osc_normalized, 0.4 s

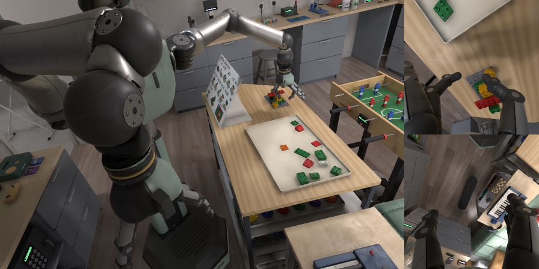R 632 -262 1284, 0 0 -100, 0 100 0, 126, tips 0 -75 145, 23 74 147, 0 74 147, -23 74 147. L 223 755 893, 2 1 -100, -92 -38 -2, 38, tips 0 29 144, 23 -102 130, 0 -27 146, -23 -96 135. Base. Camera 870 -324 1631, -65 47 -60, 68 71 -17

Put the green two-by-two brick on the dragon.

[0.000, 0.000, 0.000, 0.000, 0.000, 0.000, -1.00, 0.000, 0.000, 0.000, 0.000, 0.000, 0.000, 0.000, 0.000, 0.000, 0.000, 0.000, 0.000, 0.554, -0.382, -0.041, -0.010, -0.001, -0.649, 0.39, 0.000, 0.000, 0.000, 0.000, 0.000, 0.000, 0.000, 0.000, 0.000, 0.000, 0.000, 0.000, 0.000, 0.000, 0.000]
